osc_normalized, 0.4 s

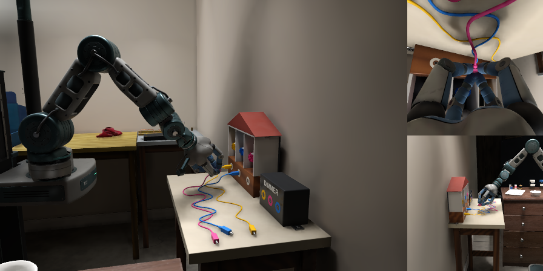R 627 8 83, 57 49 -65, -12 84 53, 7, tips 0 -18 156, 19 0 156, 0 8 157, -10 0 157. Base. Camera 515 -1008 371, 7 98 -17, 100 -7 0

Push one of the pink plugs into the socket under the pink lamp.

[0.180, -0.194, 0.034, 0.013, -0.023, -0.465, 1.00, 0.000, 0.033, -0.019, -0.045, 0.000, -0.032, 0.000, -0.045, -0.038, 0.045, 0.000, -0.038, 0.000, 0.000, 0.000]
